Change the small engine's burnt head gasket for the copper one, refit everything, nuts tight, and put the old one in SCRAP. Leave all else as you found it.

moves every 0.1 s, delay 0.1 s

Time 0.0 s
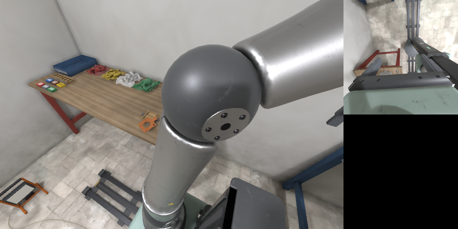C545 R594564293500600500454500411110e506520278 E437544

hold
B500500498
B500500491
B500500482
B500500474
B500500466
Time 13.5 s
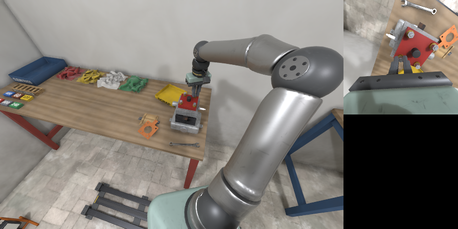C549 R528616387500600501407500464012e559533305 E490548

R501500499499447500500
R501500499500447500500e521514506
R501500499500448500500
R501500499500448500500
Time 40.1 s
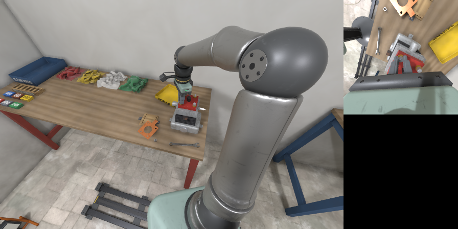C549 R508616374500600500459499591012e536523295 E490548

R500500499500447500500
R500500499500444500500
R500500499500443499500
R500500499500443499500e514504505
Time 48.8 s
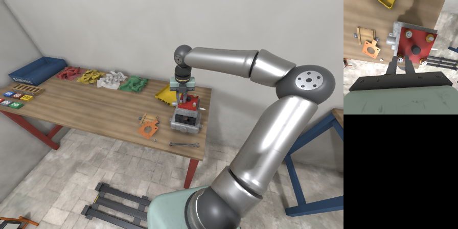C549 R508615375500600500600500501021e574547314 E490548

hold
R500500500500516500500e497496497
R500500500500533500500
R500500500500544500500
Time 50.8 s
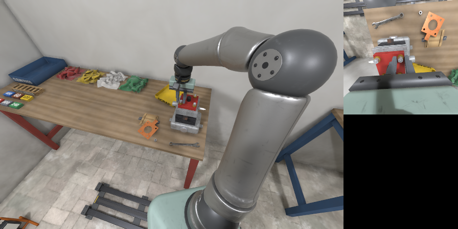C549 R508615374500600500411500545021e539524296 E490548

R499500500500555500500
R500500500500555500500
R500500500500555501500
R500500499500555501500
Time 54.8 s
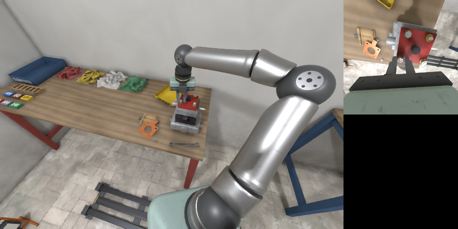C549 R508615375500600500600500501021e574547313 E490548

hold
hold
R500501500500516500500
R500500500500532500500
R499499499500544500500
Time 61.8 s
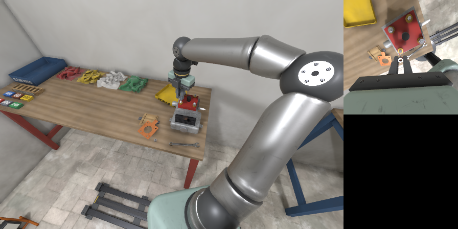C549 R504610370500600500570500429012e562533302 E490548

R475538471500536500500e475486491
R474542470500537500500e473489495
R474542469500537500500e471491498
R474543470500538500500
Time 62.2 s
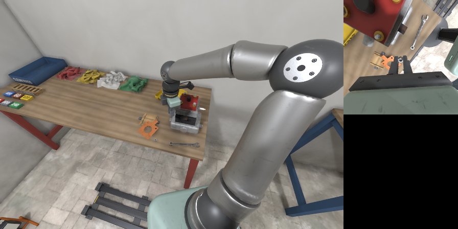C549 R494625358500600500528500404012e553529300 E490548

R475544472500538500500
R480546477500533501500
R487549484500526501500
R493548492500520500500
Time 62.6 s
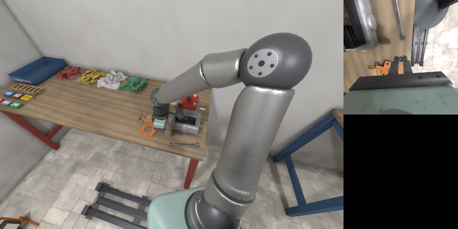C549 R484649346500600500472500404012e538529307 E490548

R497544498500515500500
R500533500500510500500
R501522500500506500500
R500514500500503500500
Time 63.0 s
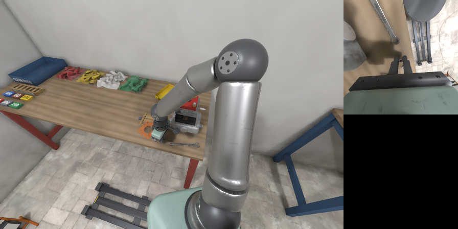C549 R483664346500600500456500410012e531535317 E490548

R500510500e498505508
R500505500e500503504
Re501501501
hold
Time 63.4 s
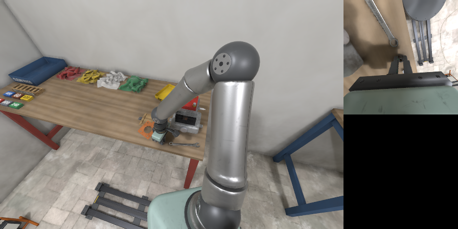C549 R483667346500600500455500411012e531536319 E490548

hold
R500500500500500500514
hold
hold
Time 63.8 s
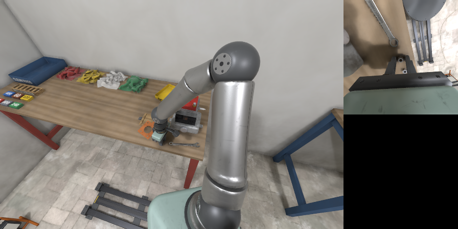C549 R483667346500600500455500411026e531536319 E490548

hold
R500497500
R500491500
R500481500501503500500
R500471500500507500500
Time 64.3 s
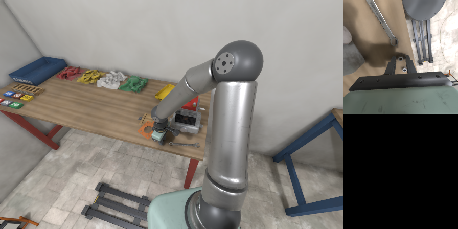C549 R483663346500600500453500412026e532534315 E490548

R500461500500512500500
R501451500500518500500
R502444503500521500500
R506444509500522500500
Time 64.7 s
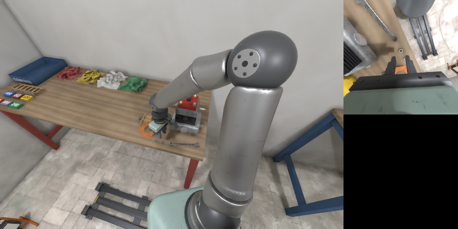C549 R483641346500600501433501426026e533524298 E490548

R510450515499527500500e498488467
R514459520499536500500e499494481
R519467528500543500500e500498492
R523471534500546500500
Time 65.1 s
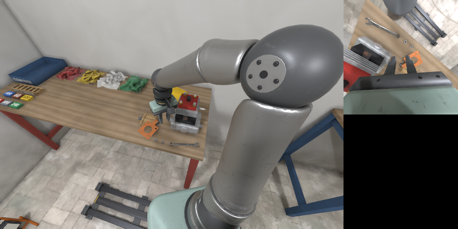C549 R488624353500600500408500462026e532521288 E490548

R527473538500547500500
R528473540500547500500
R528473541500547500500
R529474541500548500500
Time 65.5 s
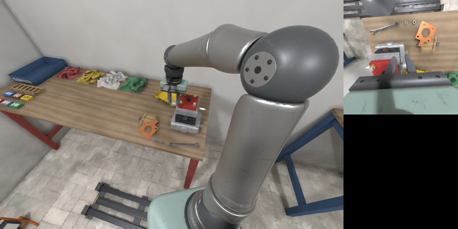C549 R500611370500600500406500533026e534522291 E490548

R527476539500547500500
R524478535500547500500
R519493528501541500500e505508519
R512517517501529500500
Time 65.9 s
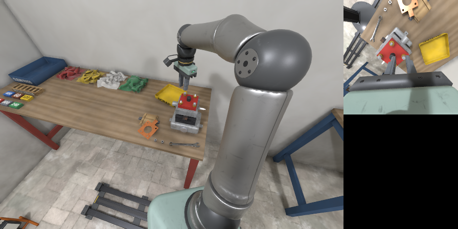C549 R512602388500600500457500590026e536527302 E490548

R507529509500517500500
R502527504500509500500
R500520500501504500500
R499515499
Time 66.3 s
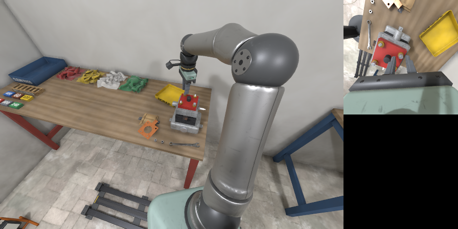C549 R514613390500600500474500597026e537529306 E490548

R500510500
hold
hold
hold
R500500500500500500474
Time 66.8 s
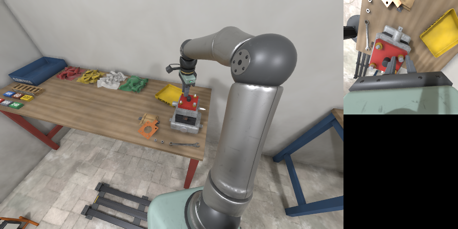C549 R514616390500600501474499597026e537529307 E490548

hold
hold
hold
R500500499499492499500
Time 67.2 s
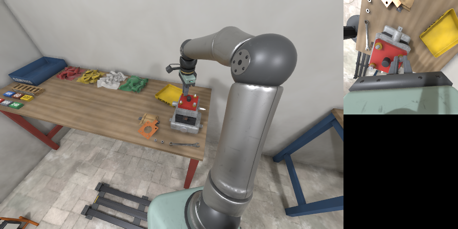C549 R514616390500600501474499597012e537529307 E490548

R500500499499477499500
R500500499500462500500
R500500499500451500500e512503503
R500500499499445500500
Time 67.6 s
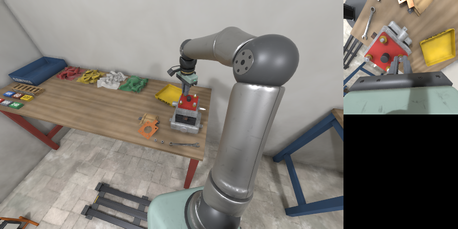C549 R514616390500600501429499570012e540530308 E490548

R500500499499443500500
R500500499500444500500
R500500499500444500500e516506504
R500500499500444500500
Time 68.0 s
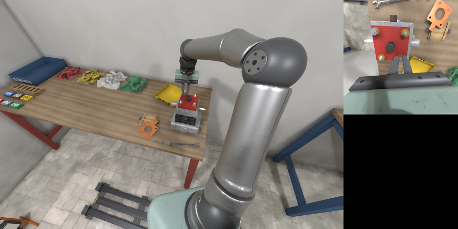C549 R514615390500600500400500502012e544531309 E490548

R500500499500444500500
R500500499500444499500e517508506
R500500499499444499500
R500500499499444500500
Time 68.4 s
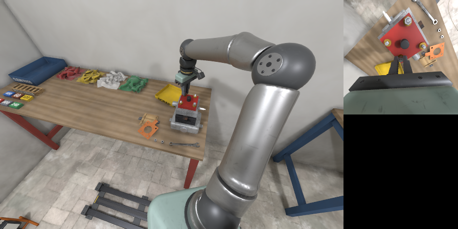C549 R514615390500600501433501425012e551534311 E490548

R499500499500444500500
R499500499500444500500e520513508
R499500499499444500500
R499500499499444500500
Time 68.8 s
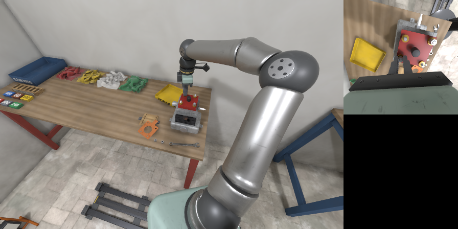C549 R514615390501600500524500403012e561541315 E490548

R499500499499444500500
R499500499499444501500e519519510
R499500500499444501500
R499500500500448501500
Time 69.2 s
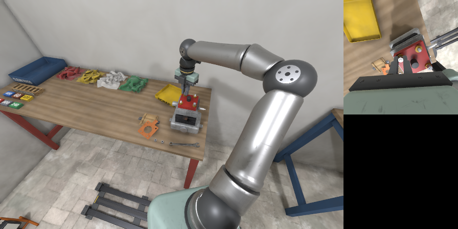C549 R514615390500600500584500446012e567546318 E490548

R499500500500457500500e513516508
R499500500500471500510
R499500500500487500509
hold
